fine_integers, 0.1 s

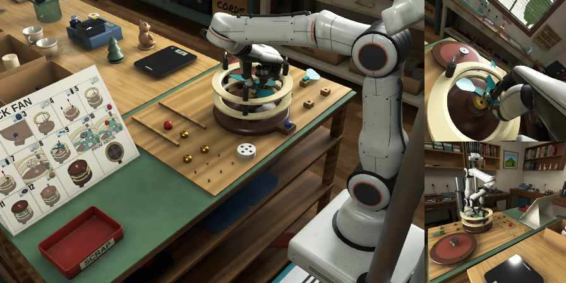R 532 -92 132, 1 -8 -100, -11 -99 7, 0, tips 20 51 176, 23 83 178, 9 63 90, -15 61 80, -31 59 73. Base. Camera -240 860 883, 56 -54 -62, -71 -70 -3
53158,-9194,13227,30611,-1759,155,33,1976,5136,17612,2322,8260,17793,916,6337,9031,-1468,6097,8048,-3144,5861,7299,0,0,0

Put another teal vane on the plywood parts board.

53207,-8710,13046,30397,-4221,-64,52,1868,5653,17468,2385,7689,17620,906,6333,9011,-1496,6127,8023,-3089,5858,7286,3,5,3
